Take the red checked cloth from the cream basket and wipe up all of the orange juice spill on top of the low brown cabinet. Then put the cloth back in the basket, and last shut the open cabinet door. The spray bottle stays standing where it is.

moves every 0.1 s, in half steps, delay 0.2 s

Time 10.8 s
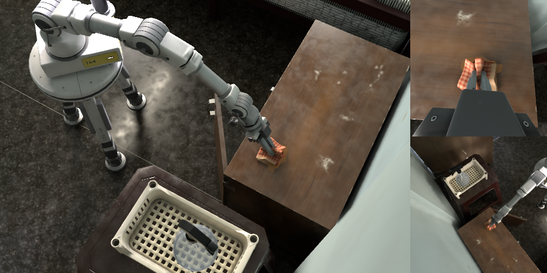C565 R549868408547584474450501413009e455767455

R498506461
R514506484
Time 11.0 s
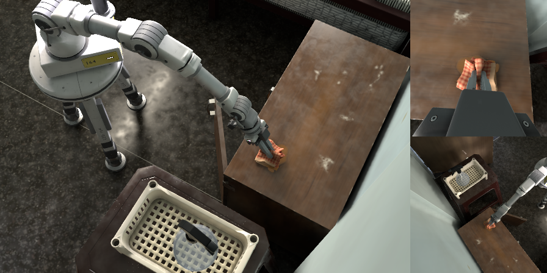C565 R548868405547584474450501413009e454768453

R526506512
R530504532
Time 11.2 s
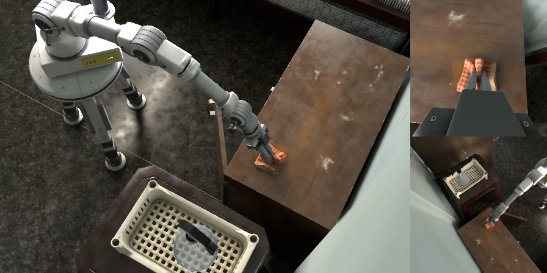C565 R549868402546585474450501413009e453771451

R528506542
R523506546
